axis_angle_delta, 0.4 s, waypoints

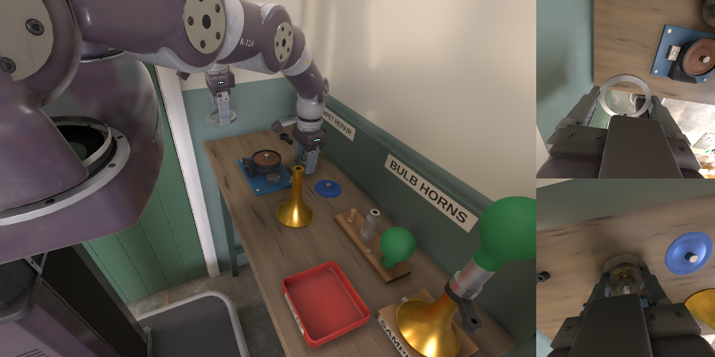R 503 133 19, 0 1 -100, 1 -100 -1, 55. L 308 307 135, 1 0 -100, -2 -100 0, 87. Base. Camera 168 -416 474, 29 72 -63, 93 -37 0

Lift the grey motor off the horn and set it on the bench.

right position: 0.0 0.0 0.0; rotation: -0.62 0.35 -0.70 0.8; gripper: 7.2
left position: 0.0 0.0 0.0; gripper: 7.6
base: 0.1 0.1 0.0
